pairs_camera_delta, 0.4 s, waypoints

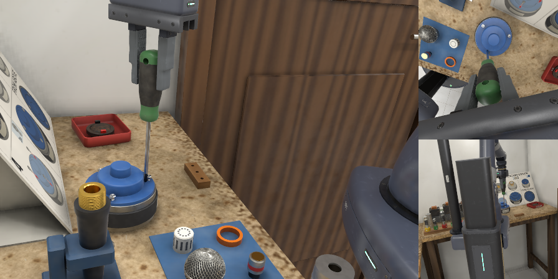R -82 -87 575, -9 90 42, -88 -27 39, 31. Camera 392, 11 -90 -42

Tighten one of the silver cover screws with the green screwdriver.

position x=+3 y=+1 z=+4 rotation rx=-4.7 ry=+47.4 rz=+22.8 grip=-10
